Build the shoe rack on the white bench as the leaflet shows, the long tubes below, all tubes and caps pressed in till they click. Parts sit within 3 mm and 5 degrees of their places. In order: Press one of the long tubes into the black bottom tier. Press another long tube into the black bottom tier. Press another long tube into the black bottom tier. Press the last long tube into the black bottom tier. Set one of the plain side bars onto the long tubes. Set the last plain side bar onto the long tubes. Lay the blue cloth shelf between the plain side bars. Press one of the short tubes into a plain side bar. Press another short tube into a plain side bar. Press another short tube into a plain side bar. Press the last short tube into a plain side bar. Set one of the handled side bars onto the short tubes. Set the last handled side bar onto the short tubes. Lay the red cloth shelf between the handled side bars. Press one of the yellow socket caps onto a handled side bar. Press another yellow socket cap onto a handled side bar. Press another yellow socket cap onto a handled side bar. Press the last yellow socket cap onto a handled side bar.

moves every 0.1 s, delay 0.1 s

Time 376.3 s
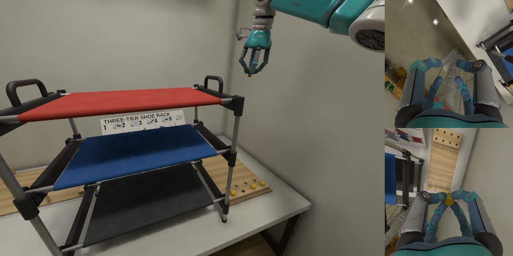C523 R558503397497597522598507483012t500486621i515500622m500512621r489500620e590482327 L413501257482598491456500590040t500527623i527500623m500473623r474500623e371453211 E474523

R501487504502494499500t501535466i456499442m502460457r539498458
Rt501535466i456499442m502460457r539498458
Rt501535465i456499441m502460456r539498458
Rt501535465i456499441m502460456r539498458
Rt501535466i456499442m502460457r539498459 B500501501
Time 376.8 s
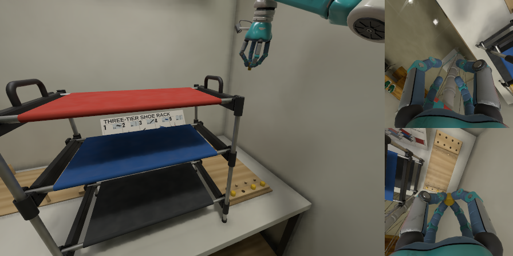C523 R558499399496597524599506491012t500486621i515500622m500512621r489500620e588478327 L413501257482598491456500590040t500527623i527500623m500473623r474500623e371453211 E474523

Rt501535466i456499442m502460457r539498459 L501499499 B500501510
Rt501535466i456499441m502460457r539498459 B500501526
R499498499t501535465i456499441m502460457r539498459 B500501542
Rt501535465i456499441m502460457r539498459 L499499498 B499502554
R498499500t501535465i456499441m502460457r539498459 B499504560
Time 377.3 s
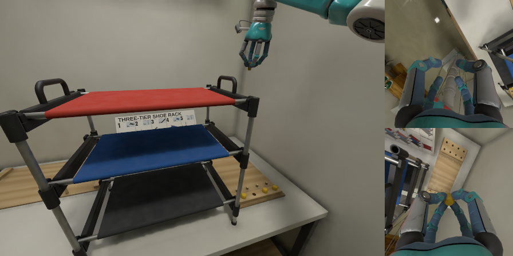C523 R557498399496597524599506491012t500486621i515500622m500512621r489500621e588477328 L413501257482598491456500590040t500527623i527500623m500473623r474500623e371453212 E474523

R499500500t501535465i456499441m502460457r539498459 L500499500 B499506562
Rt501535466i456499441m503460458r539498460 B500508555
Rt501535466i456499441m503460458r539497460 B500510543
Rt501535466i456499441m503460458r539497460 B501512526
Rt501535465i457499440m503460458r539497460
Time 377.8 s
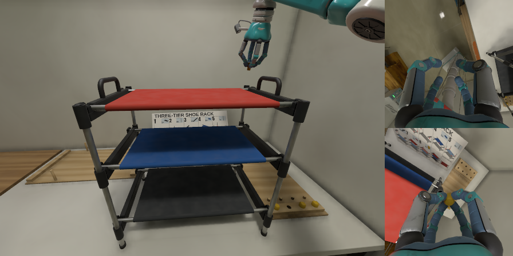C523 R557499399496597524599506491012t500486621i515500622m500512621r489500621e589478327 L413501257483598491456500590040t500527623i527500623m500473623r474500623e371453212 E474523

R503498498t501535465i457499440m503460458r539497460 L502498499
Rt501535465i457499442m503461458r539497460
R502498498t501535465i457498442m503461458r539497460
R500499500t501535465i457498442m503461458r539497460
Rt501535465i457498442m503461458r539497460
